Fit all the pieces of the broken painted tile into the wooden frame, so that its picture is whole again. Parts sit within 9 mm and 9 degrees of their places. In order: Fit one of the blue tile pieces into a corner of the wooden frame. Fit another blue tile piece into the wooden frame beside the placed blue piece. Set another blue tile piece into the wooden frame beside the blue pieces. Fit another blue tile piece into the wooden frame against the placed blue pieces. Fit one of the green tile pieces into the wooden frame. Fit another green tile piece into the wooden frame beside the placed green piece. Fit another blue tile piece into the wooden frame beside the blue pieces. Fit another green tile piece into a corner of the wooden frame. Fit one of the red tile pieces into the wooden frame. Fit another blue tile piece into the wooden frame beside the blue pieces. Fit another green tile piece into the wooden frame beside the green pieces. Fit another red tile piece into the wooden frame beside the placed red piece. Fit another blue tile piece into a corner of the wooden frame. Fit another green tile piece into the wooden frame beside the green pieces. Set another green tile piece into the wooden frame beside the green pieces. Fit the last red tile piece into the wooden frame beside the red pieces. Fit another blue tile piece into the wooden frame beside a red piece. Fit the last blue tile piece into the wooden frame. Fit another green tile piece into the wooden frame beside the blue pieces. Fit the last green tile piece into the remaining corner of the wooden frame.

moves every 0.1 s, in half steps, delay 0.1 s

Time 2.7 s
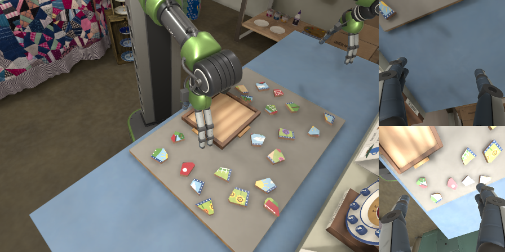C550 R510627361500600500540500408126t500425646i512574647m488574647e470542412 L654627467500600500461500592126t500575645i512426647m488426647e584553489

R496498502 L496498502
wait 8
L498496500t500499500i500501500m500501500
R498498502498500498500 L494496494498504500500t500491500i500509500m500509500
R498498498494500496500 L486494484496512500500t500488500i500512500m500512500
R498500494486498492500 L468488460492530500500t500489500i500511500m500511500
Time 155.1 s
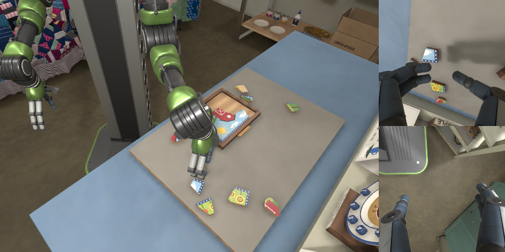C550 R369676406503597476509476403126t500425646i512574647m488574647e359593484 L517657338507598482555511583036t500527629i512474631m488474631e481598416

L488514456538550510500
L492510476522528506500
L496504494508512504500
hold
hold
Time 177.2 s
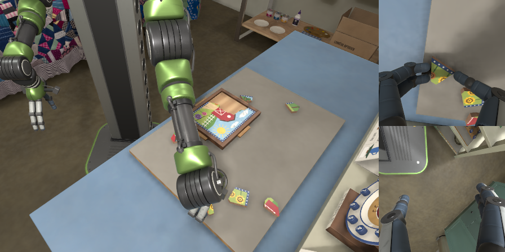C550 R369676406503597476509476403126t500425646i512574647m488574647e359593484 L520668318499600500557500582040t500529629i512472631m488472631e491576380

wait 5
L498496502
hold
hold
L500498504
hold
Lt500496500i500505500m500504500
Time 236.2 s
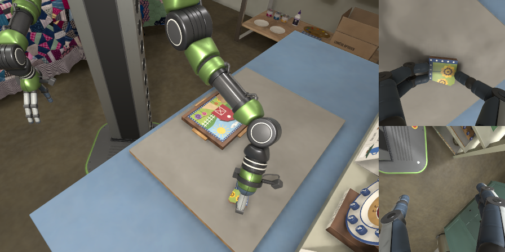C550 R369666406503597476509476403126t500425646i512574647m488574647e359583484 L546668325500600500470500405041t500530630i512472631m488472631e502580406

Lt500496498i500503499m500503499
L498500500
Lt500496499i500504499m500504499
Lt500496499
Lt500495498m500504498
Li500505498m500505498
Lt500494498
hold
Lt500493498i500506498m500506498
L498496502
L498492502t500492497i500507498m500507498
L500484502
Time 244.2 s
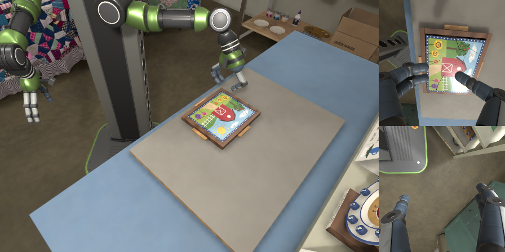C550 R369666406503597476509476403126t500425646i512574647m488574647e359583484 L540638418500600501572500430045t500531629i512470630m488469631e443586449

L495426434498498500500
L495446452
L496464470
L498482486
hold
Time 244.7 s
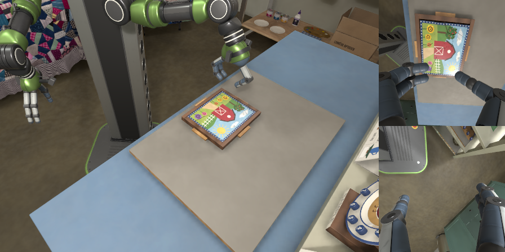C550 R369666406503597476509476403126t500425646i512574647m488574647e359583484 L539627408500600500572500431045t500531629i512470630m488469631e448587453

hold
L500500500
hold
hold
hold
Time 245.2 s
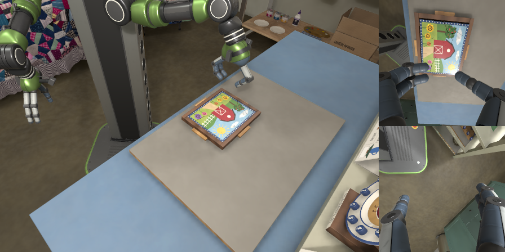C550 R369666406503597476509476403126t500425646i512574647m488574647e359583484 L539626407500600500572500431045t500531629i512470630m488469631e448587453

hold
hold
hold
hold
hold
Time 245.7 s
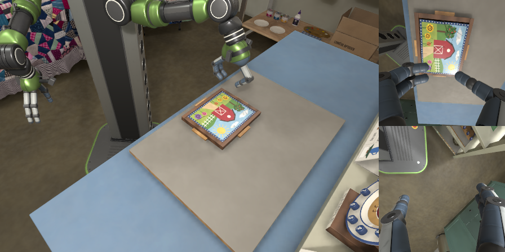C550 R369666406503597476509476403126t500425646i512574647m488574647e359583484 L539627407500600500572500431045t500531629i512470630m488469631e448587453

done
